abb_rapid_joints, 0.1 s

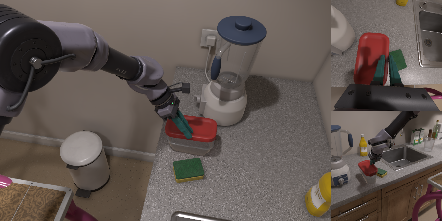R joints -64 41 -1 96 -67 53 -91, 635 421 129, 58 -12 -80, -5 -99 11, 11. Camera 647 -108 830, -11 65 -75, 98 17 1
MoveAbsJ [-63.9,41.2,-0.7,96.0,-66.7,53.2,-90.7], vmax, fine, tool0;
g_MoveTo 10.8;

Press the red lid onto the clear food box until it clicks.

MoveAbsJ [-64.0,42.1,-0.9,95.9,-67.0,52.4,-89.6], vmax, fine, tool0;
g_MoveTo 0.4;
